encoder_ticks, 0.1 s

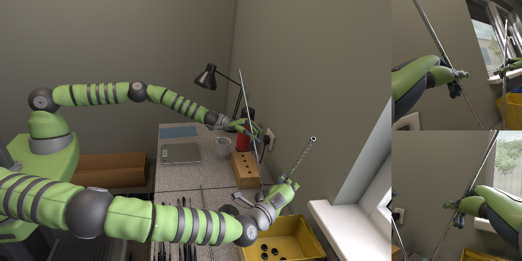R joints 22 75 25 42 -98 -35 69, 984 -232 236, 58 62 -54, 67 2 75, 0, tips 55 67 136, 17 27 119, 5 28 118. L joints 12 82 36 43 -97 -33 51, 965 3 253, 53 -71 -47, -52 17 -84, 0, tips 53 -70 136, 18 -27 121, 5 -28 118. Torso joints 496. Camera 624 -713 811, 9 83 -55, 99 -10 1
2295,2897,2332,2521,931,1651,2830,0,55,67,136,17,27,119,5,28,118,2180,2976,2456,2538,940,1674,2626,0,53,-70,136,18,-27,121,5,-28,118,496

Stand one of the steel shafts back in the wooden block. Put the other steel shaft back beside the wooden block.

2287,2858,2323,2543,932,1663,2852,0,46,81,132,16,25,117,5,28,118,2175,2938,2452,2560,946,1690,2642,0,43,-88,128,16,-23,118,5,-28,118,496
